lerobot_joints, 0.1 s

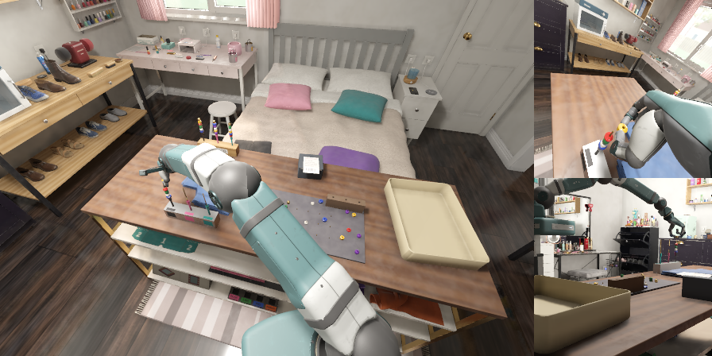R joints -35 60 58 23 24, 660 465 1022, -6 25 -97, 96 27 1, 4, tips 18 32 107, 18 59 109, 7 45 63. Torso joints 722. Base. Head -8 47. Camera -7 162 1677, 69 -10 -72, -14 -99 0
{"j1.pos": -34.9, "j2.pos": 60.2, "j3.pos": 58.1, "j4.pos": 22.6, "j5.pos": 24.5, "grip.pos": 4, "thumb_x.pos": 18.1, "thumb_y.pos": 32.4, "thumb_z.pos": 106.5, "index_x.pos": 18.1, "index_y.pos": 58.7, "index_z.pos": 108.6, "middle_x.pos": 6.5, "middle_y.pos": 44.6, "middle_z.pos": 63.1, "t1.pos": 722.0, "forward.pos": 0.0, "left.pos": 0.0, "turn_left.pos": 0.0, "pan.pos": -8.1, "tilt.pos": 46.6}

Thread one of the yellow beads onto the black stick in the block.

{"j1.pos": -35.0, "j2.pos": 60.2, "j3.pos": 58.2, "j4.pos": 22.5, "j5.pos": 24.9, "grip.pos": 0, "thumb_x.pos": 17.4, "thumb_y.pos": 33.9, "thumb_z.pos": 105.2, "index_x.pos": 18.8, "index_y.pos": 54.3, "index_z.pos": 106.3, "middle_x.pos": 6.5, "middle_y.pos": 44.2, "middle_z.pos": 64.7, "t1.pos": 722.0, "forward.pos": 0.1, "left.pos": -0.1, "turn_left.pos": 0.0, "pan.pos": -8.1, "tilt.pos": 46.6}
